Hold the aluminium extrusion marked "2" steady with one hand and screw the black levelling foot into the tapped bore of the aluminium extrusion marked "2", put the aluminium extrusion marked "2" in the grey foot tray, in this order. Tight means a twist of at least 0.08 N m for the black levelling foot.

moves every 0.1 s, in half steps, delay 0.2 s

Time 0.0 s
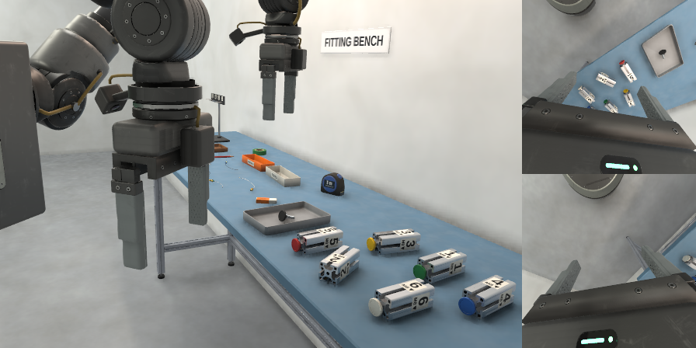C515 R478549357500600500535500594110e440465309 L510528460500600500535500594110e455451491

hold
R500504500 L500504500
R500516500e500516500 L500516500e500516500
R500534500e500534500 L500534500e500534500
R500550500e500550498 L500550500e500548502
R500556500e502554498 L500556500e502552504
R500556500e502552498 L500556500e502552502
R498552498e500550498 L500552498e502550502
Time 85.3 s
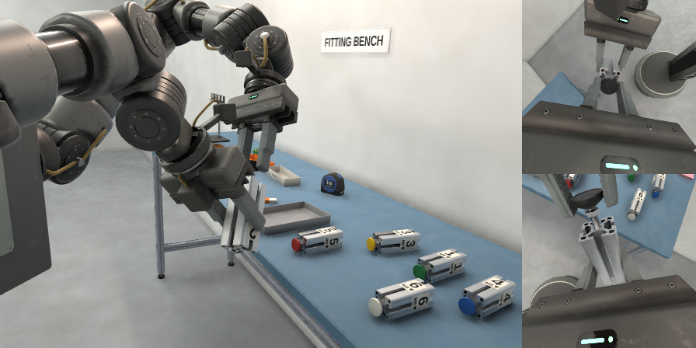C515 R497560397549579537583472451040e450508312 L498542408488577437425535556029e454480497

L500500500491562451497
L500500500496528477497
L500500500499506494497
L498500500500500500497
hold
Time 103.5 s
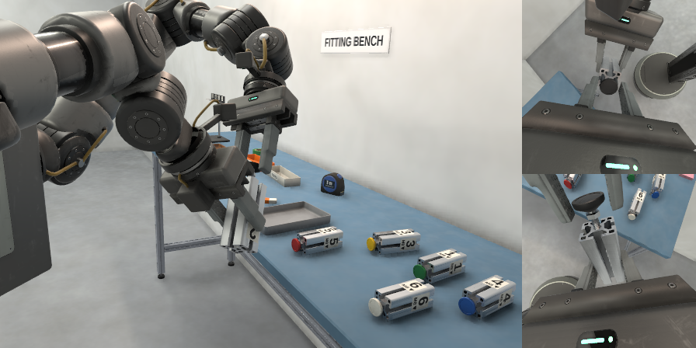C515 R497560396549579538583472451040e450508312 L498543407489577437412522542038e454481497

L500500500514402580500
L498500500516402578500
L498500500516402580500e513518509
L498500498516402580500
L500500498514404580500
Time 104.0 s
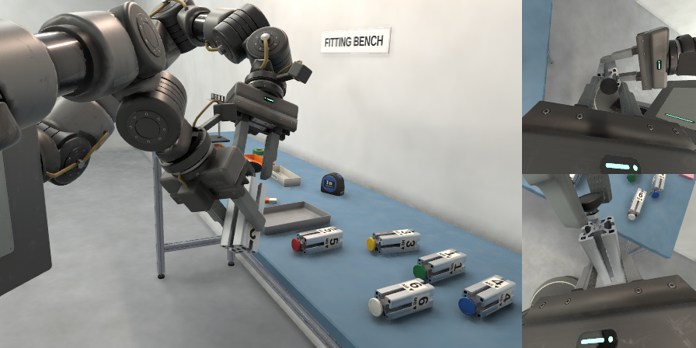C515 R497560396549579538583472451040e450508312 L498543408488577437416459465038e456484500

L500500500514402578500
L500498500514404578500
L498498500516402578500
L498498500516404580500
L500500500516402580500
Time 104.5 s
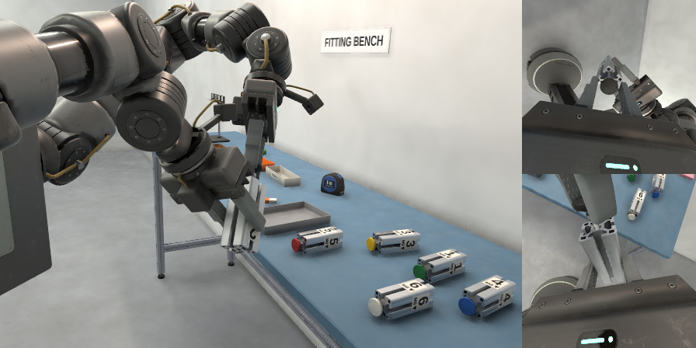C515 R497560396549579538583472451040e450508312 L498543407489577437504437422038e459488501

L500500500514402580500
L500500500514402580500
L498500500514404580500e512518505
L500500498514404580500
L500500498516402580500
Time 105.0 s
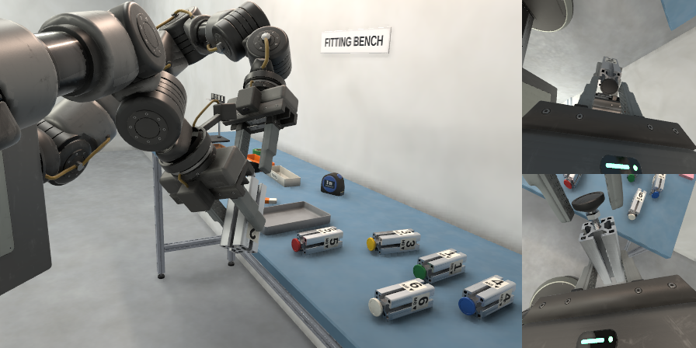C515 R497560396549579538583472451040e450508311 L498543407488577437588479458038e461491502

L500500500516402580500
L498498500516402580500
L498498500514404578500
L498498500514402580500
L500500500511422564500
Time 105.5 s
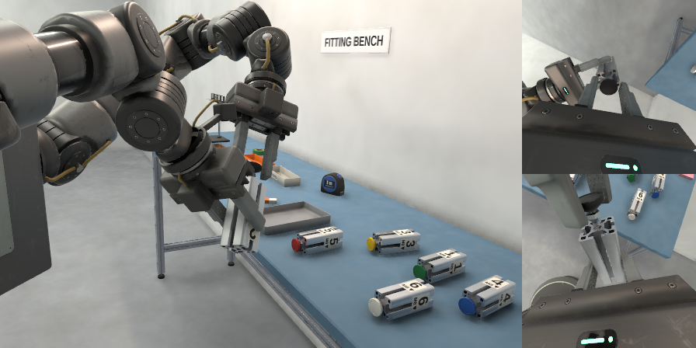C515 R497560396549579538583472451040e450508311 L498543407488577437584542535038e463494503

L500500500506456537500e508512501
hold
hold
hold
hold
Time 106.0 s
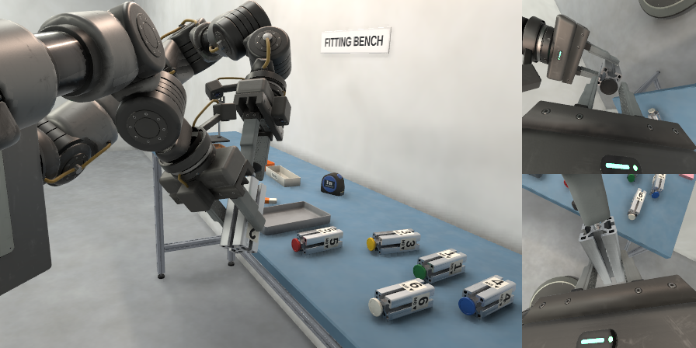C515 R497560396549579538583472451040e450508312 L498543408488577437532563571038e464496504

hold
L498498498
hold
hold
L498500500500500500488
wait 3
L500498498498518484500
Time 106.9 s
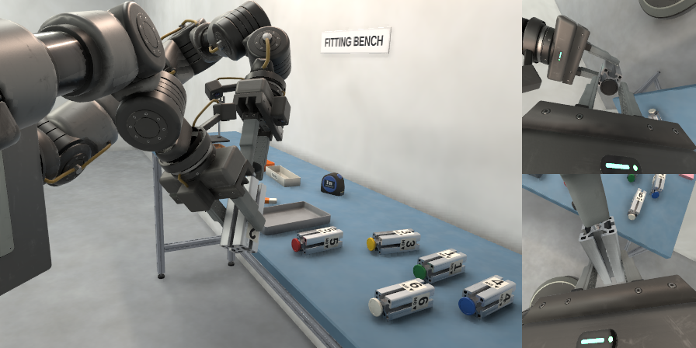C515 R497560396549579538583472451040e450508312 L498543407488577437533563571030e464496504

L498498498493554455497
L498498500487582432497
L498500500486596422497
L500500500486598420497
L500500500486598420500
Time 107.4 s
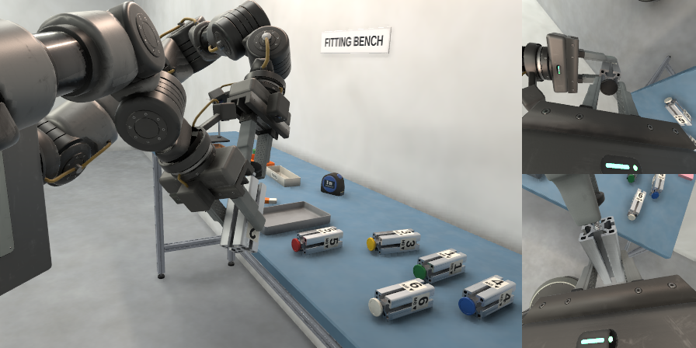C515 R497559396549579538583472451040e450508311 L498542407488577437565554554029e463495503

L498500498486596422500
L498498498484596420500
L498498498484598420500e496494498
L498498500484598420500
L498500500486598420500
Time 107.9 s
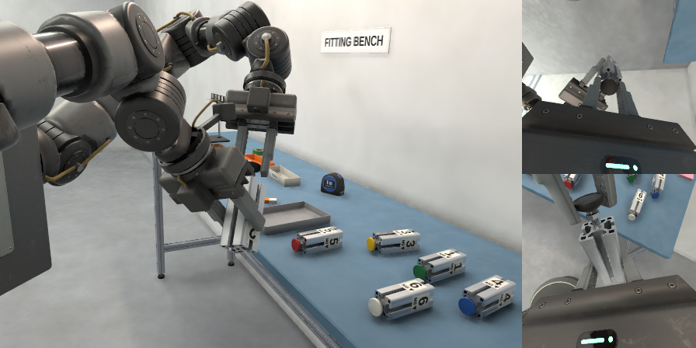C515 R497560396549579538583472451040e450508311 L498543407488577437598497478029e461492502

L498500498486596422500
L498500498484598420500
L498498498484598420500
L498498500484598420500
L498500500484598420500
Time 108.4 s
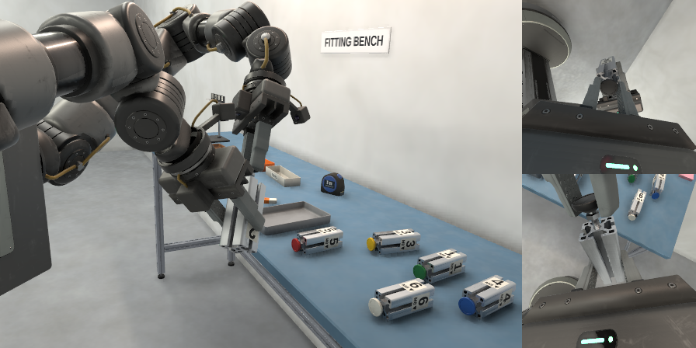C515 R497560396549579538583472451040e450508311 L498543407488577437533444424029e460489501

L498500500484598420500
L498500498486596422500
L498500498486598422500
L498500500486598422500e494492495
L498500500484598420500
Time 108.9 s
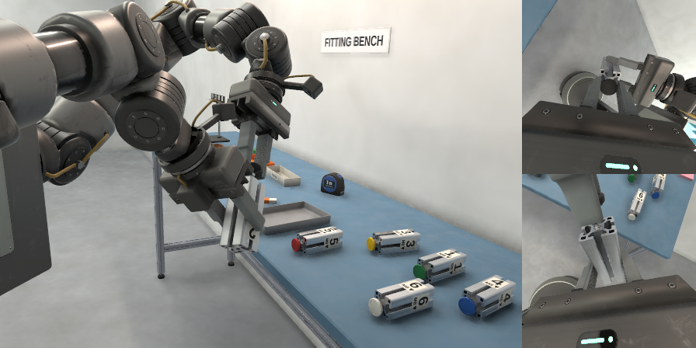C515 R497560396549579538583472452040e450508312 L498543407489577437435447446029e457485500

L498500500484598422500
L498500500484598422500
L498498500486598422500
L498500500486596422500
L498500500486598420500
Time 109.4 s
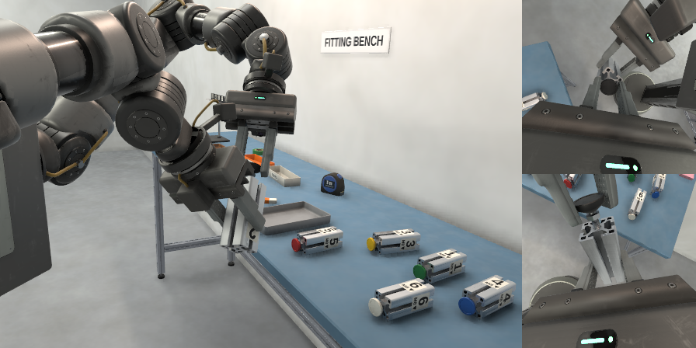C515 R497560397549579537583472451040e450508312 L498543407489577437402503522029e455483498

L498500500486598420500
L500500500486598420500
L498500500489578436500
L498500500494544463500
L500498500499514488497
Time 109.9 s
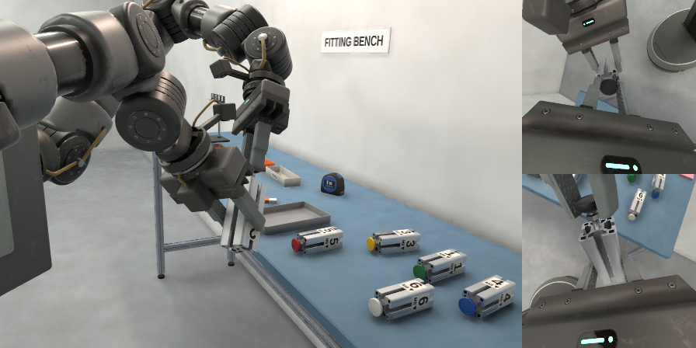C515 R497560396549579538583472451040e450508311 L498543407489577437467557575029e453478495

L500500500500502498497
L500500498500500500497
hold
L500498500500500500497
L498498500500500500497
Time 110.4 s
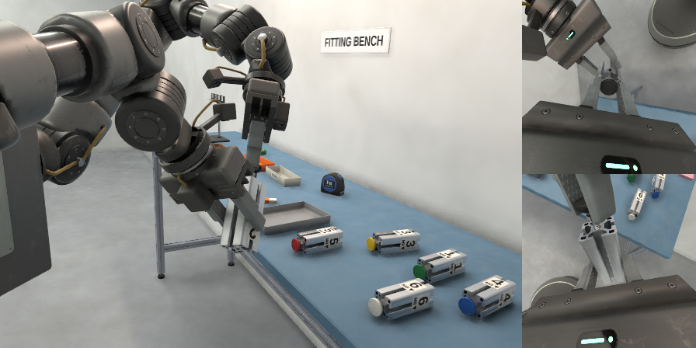C515 R497560396549579538583472451040e450508311 L498543407489577437492562578029e452477495

L498500500500500500497
hold
hold
L500500500500500500509
hold
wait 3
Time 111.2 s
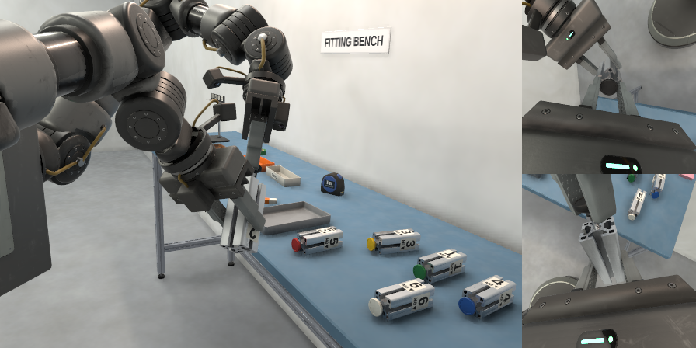C515 R497560396549579538583472451040e450508311 L498543407489577437492562578037e452477495

hold
L498498500502480516500
L498498500507446545500
L500500500513418568500
L500500500514406578500
L500500500516402580500
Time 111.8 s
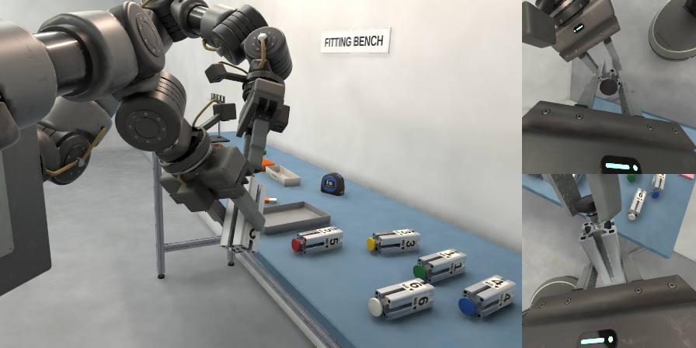C515 R497560396549579538583472451040e450508312 L498543407488577437465556575038e453478495

L498498498514402580500
L498498498516402580500
L500500500514404578500
L500500500516402580500
L500500500514402578500
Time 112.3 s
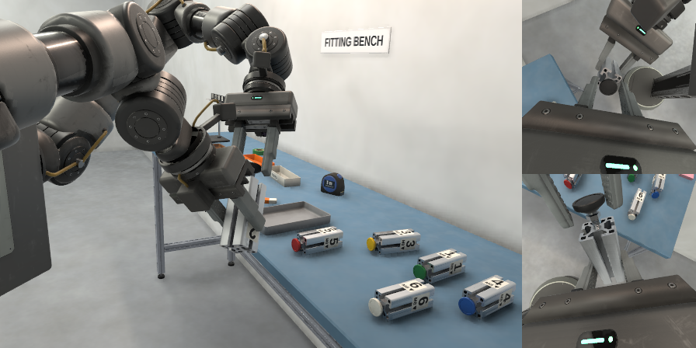C515 R497560396549579538583472451040e450508312 L498543407488577437402501520038e455482498

L498498500514402578500e513520511
L498500500514402578500
L500500500514402580500
L500500500514402580500
L500500500516404580500
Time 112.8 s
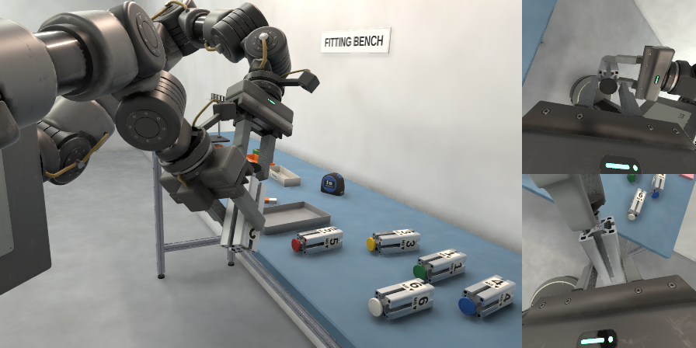C515 R497560396549579538583472451040e450508311 L498543407489577437437446445038e457486500

L498498498516404580500
L498498498516402580500
L500500500514402580500
L500500500514402580500
L500500500514402580500
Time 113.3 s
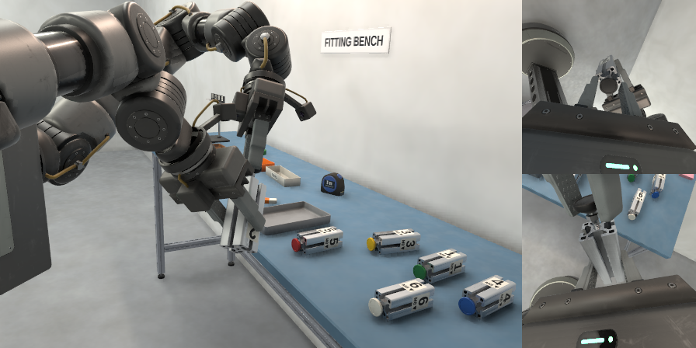C515 R497560396549579538583472451040e450508311 L498543407488577438535444425038e459489501

L498498500516404578500
L498500500516404580500e512518505
L498500500514404580500
L500500500514402580500
L500500500514402578500
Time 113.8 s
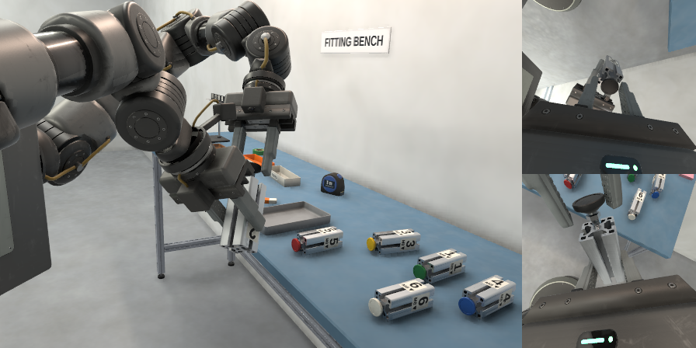C515 R497560396549579538583472451040e450508311 L498543407488577437598499480038e461492502

L500498498516402578500
L498498498514404580500
L500500500514404580500
L500500500511422564500
L500500500506456535500
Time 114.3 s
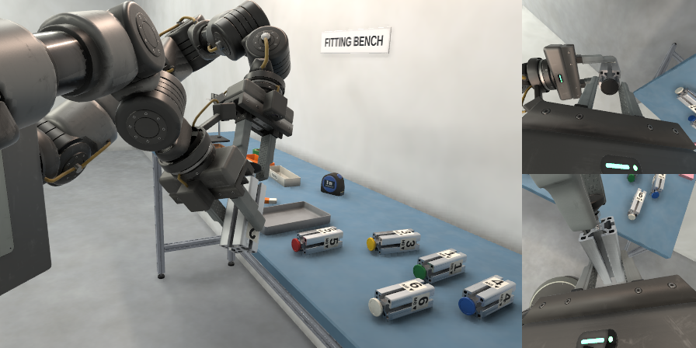C515 R497560396549579538583472451040e450508312 L498543407488577437563554555038e463495503

hold
hold
hold
L500500500500500500488
hold
hold
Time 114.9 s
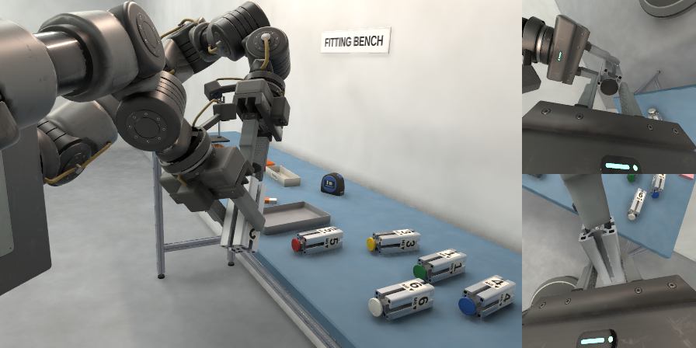C515 R497560396549579538583472451040e450508312 L498543407489577437533563571038e464496503

hold
L498498500500508496500
L498498500495536471500
L498500500490570443497
L498500498486592424497e496496500
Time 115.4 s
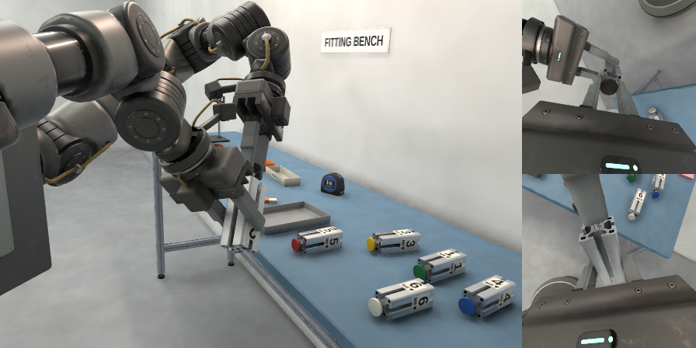C515 R497560397549579538583472451040e450508311 L498543407488577437536562570029e464496503

L498498498486598420497
L500498498486598420497
L500498500484598420497
L498500500484598422497
L498500500484598420500
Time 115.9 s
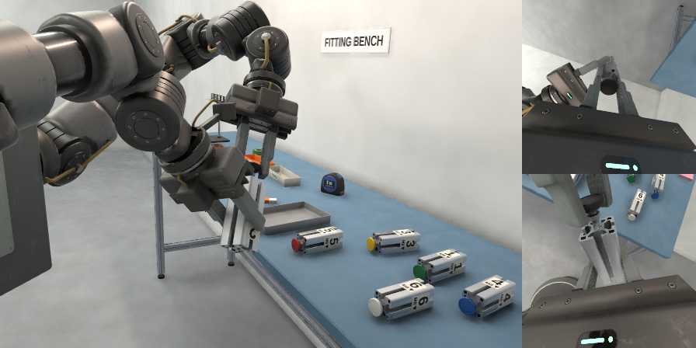C515 R497560396549579538583472451040e450508311 L498543407488577438597523511029e463494503

L498500500486598420500
L498500498486598420500
L498498498486598420497e494490497
L498500498484598420497
L498500500484596422497
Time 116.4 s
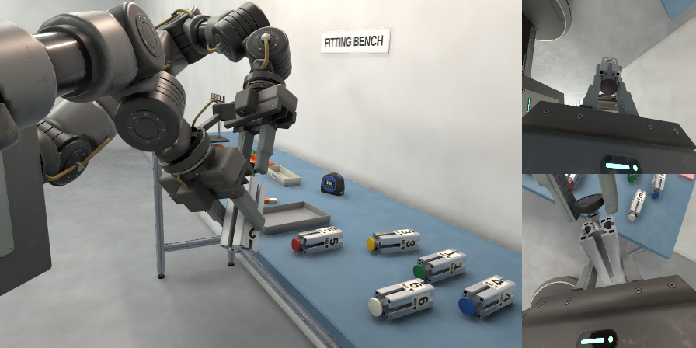C515 R497560396549579538583472451040e450508311 L498543407488577437568460438029e460490502

L498500500484598420500
L498498500486598420500
L498498498486598420500
L498500498486596422500
L498500500484598422497
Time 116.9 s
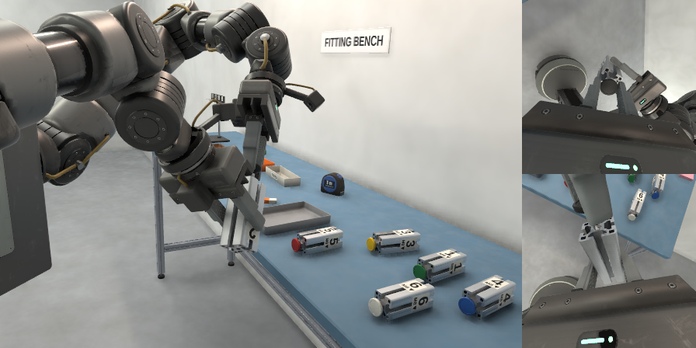C515 R497560397549579538583472451040e450508311 L498543407489577438471437428029e459488501

L498500500484598422500
L498500500484598420500
L498500500484598420500
L498500498486598422500e494490495
L498500500486596422500
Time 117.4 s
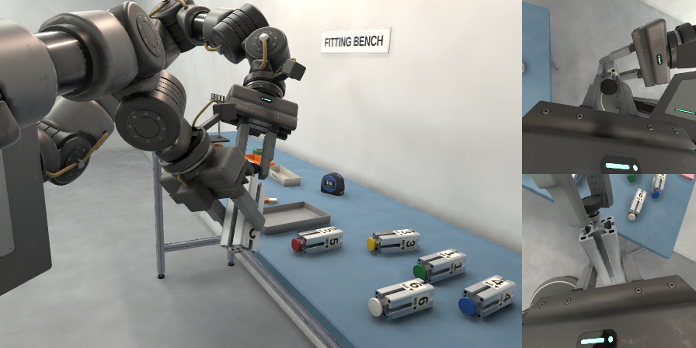C515 R497560396549579538583472451040e450508312 L498543407489577437403477490029e456484499

L498500500486598422500
L498500500486598420500
L498498500486598420500
L498500498486598422500
L500500500486592426500
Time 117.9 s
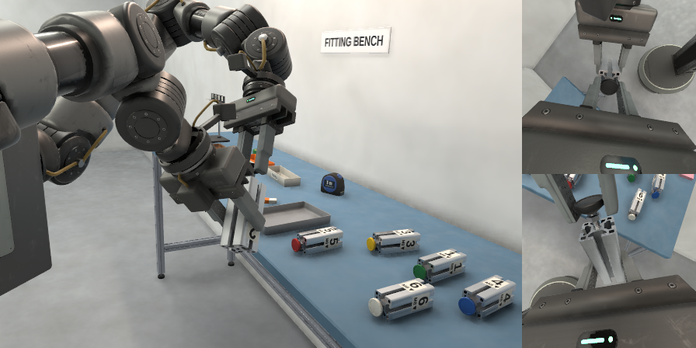C515 R497560396549579538583472451040e450508311 L498543407489577437432540561029e455481497

L500500500491562451500
L498500500496528477500
hold
L498500498500500500497
L500500500500500500497
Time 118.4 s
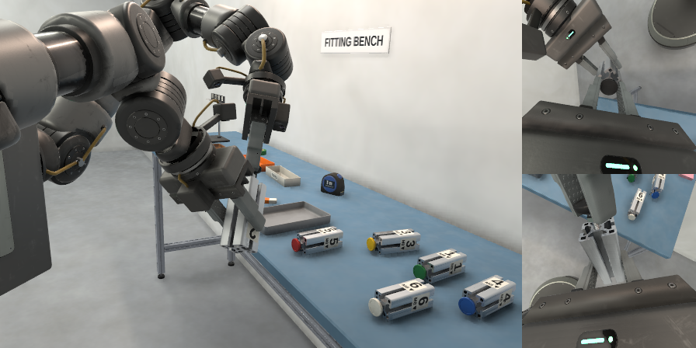C515 R497560396549579538583472451040e450508311 L498543407488577437491562578029e453478495

L500500500500500500497
L500500500500500500497
L498500500500500500497
L498498500500500500497
hold
hold
L500500498500500500514
L500500498500500500509
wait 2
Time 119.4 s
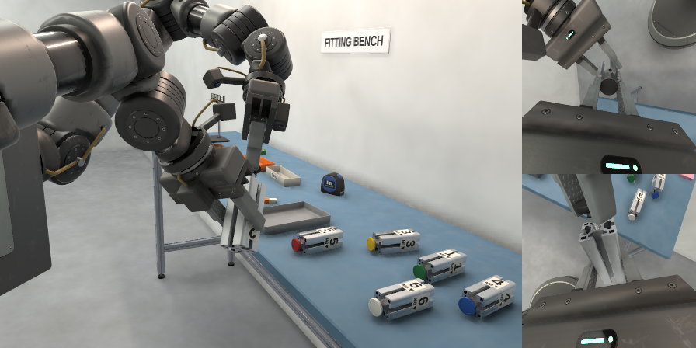C515 R497560396549579538583472451040e450508311 L498543407489577437492562578029e453478495

hold
hold
L498500500502494504500
L498500500505464529500
L498498500510432557500
L500498500512410576500
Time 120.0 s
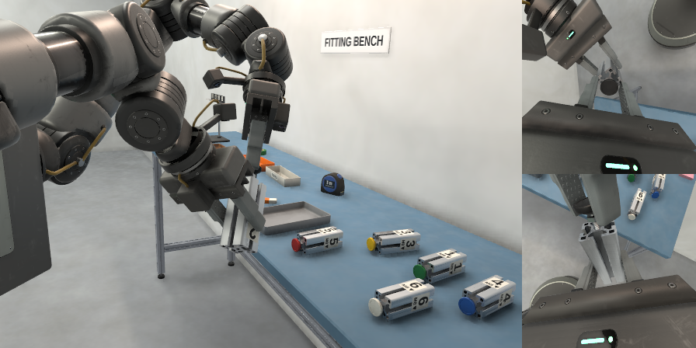C515 R497560396549579538583472451040e450508312 L498543407489577437490562578038e453478495

L500500500514404578500
L500500500516402578500
L498500500516402580500
L500498500514402580500
L500500500514402580500
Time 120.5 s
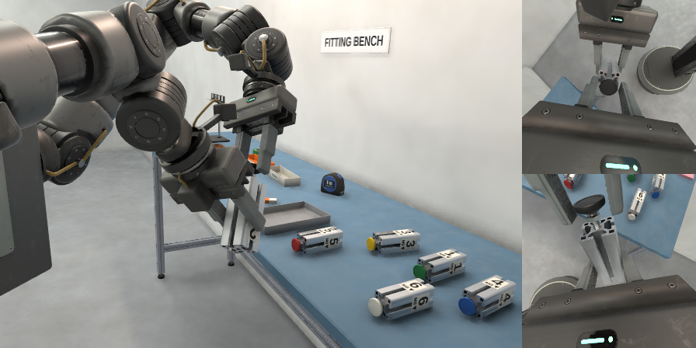C515 R497560397549579538583472451040e450508312 L498543407488577437418528549038e455481497

L500500500514402578500
L500500500516402580500
L498498500514404578500
L498498500514404580500e513520509
L498498500514402578500
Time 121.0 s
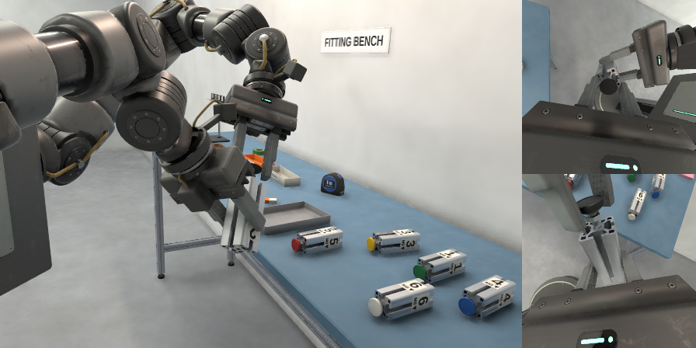C515 R497560396549579538583472451040e450508312 L498543407489577437411464472038e457484499

L500500500516402580500
L500500500516404580500
L500500498514404580500
L500498500514404578500
L498500500516402578500
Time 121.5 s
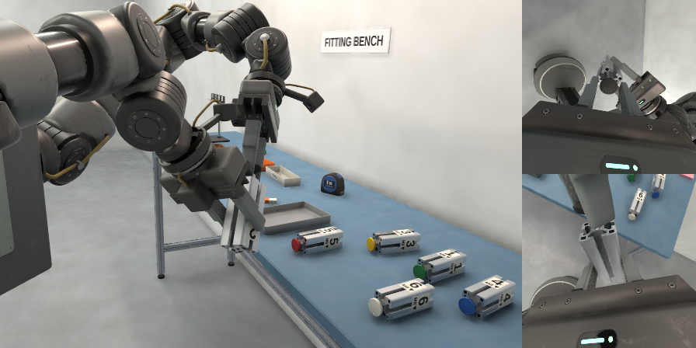C515 R497560397549579538583472451040e450508312 L498543407488577437494436423038e459488501

L498498500516402580500
L498500500514402580500
L500500500514402580500e511520507
L500500500514404580500
L500498500516404580500
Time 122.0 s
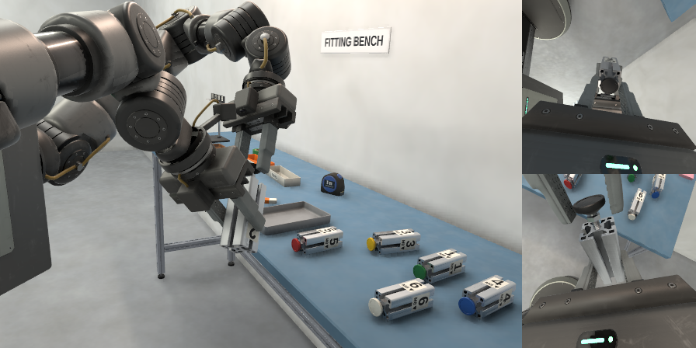C515 R497560396549579538583472451040e450508312 L498543407489577437583472451038e461491502

L500498500516402580500
L498498498516402578500
L498500500514402578500
L498500500514402580500
L500500500512408576500
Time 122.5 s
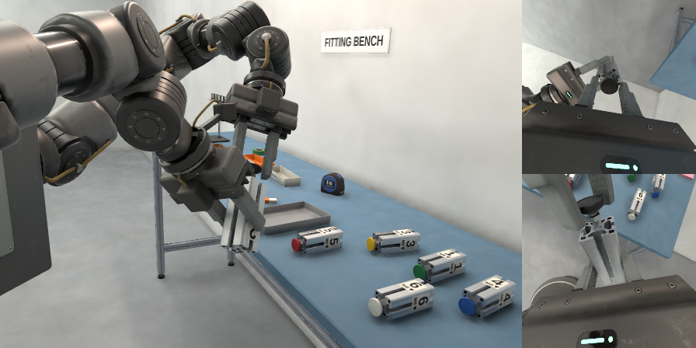C515 R497560396549579538583472451040e450508312 L498543407489577438589536528038e463494503

L500500500509438551500
L500500500
hold
L500498500500500500500
hold
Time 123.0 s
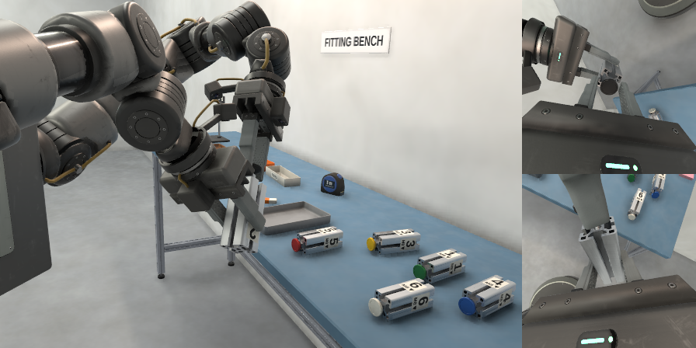C515 R497560396549579538583472451040e450508312 L498543407488577437533563571038e464496503

hold
L498500498500500500488
hold
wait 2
L498500500498520484500
L498500500493554457497e500500500
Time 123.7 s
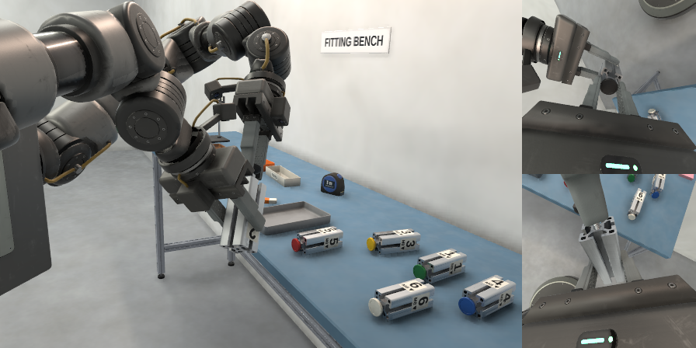C515 R497560396549579538583472451040e450508311 L498543407488577437532563571029e464495503

L498500500487584432497
L500500498484596422497
L500500500484598420500
L498498498486596422500
L498498498486598420500
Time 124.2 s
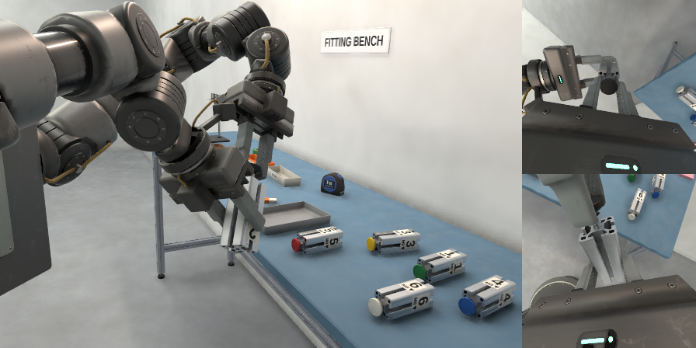C515 R497560396549579538583472451040e450508311 L498543407488577437579545541029e463495503

L498498498486598420500
L498500500484598420500
L498500500484598422500
L498500500484596422500e496494500
L498500498486596422500
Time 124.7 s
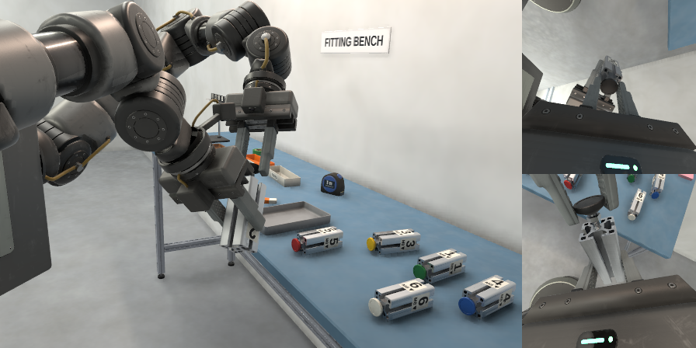C515 R497560396549579538583472451040e450508311 L498543407488577437591484463029e461491502

L498500498486598420500
L498500498484598420500
L498500500484598420500
L498500500484596420500
L498500500484598420500
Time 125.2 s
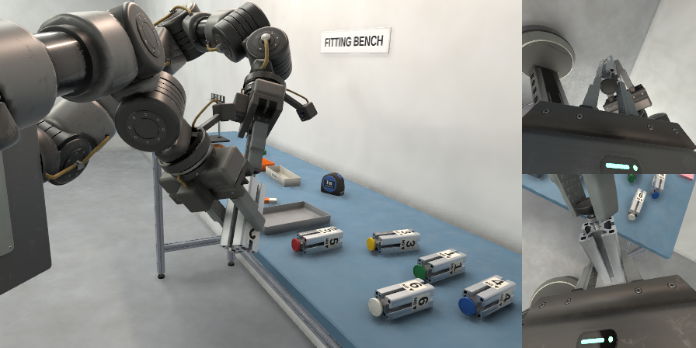C515 R497560396549579538583472451040e450508311 L498543407488577437512439422029e459488501

L498500498486598420500
L498498498486598420500e495490493
L498500498486598422500
L498500500484598422500
L498500500484598420500
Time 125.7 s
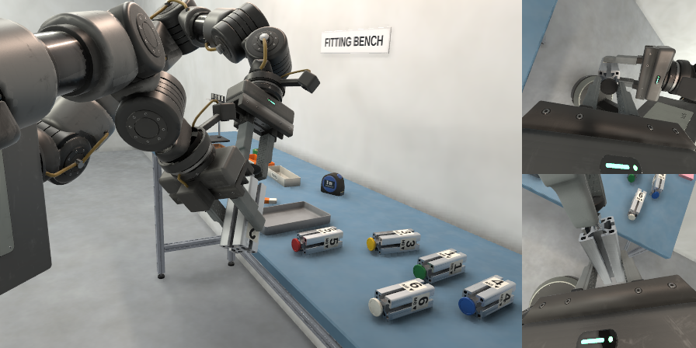C515 R497560396549579538583472451040e450508311 L498543407489577438421455458029e457485500

L498500500484598420500
L498500500486598420500
L498500498486598420500
L500500500486598420500
L498500500486598420500
